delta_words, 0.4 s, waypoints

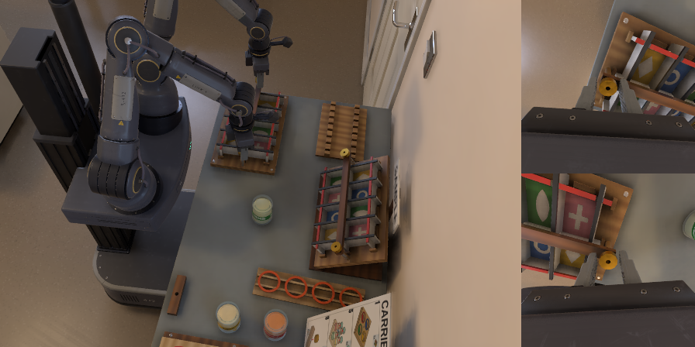R -37 1157 846, 0 100 0, 21 0 -98, 33. L 12 1158 1135, 0 100 0, 11 0 -99, 33. Base. Camera 1245, 1 83 55, 100 -1 0

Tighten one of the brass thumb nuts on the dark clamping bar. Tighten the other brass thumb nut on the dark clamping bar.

R left 1 ccw 52 L down 1 ccw 52 B500500500
